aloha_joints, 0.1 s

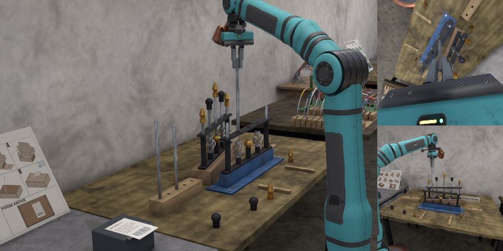R joints 19 1 73 0 106 16, 598 -185 1208, 0 0 -100, 58 82 0, 11. Base. Camera -493 1232 1410, 67 -70 -23, -73 -68 -3
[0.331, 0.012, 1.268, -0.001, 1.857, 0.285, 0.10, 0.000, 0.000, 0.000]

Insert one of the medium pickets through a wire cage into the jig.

[0.331, -0.004, 1.332, -0.001, 1.809, 0.286, 0.00, 0.000, 0.000, 0.000]
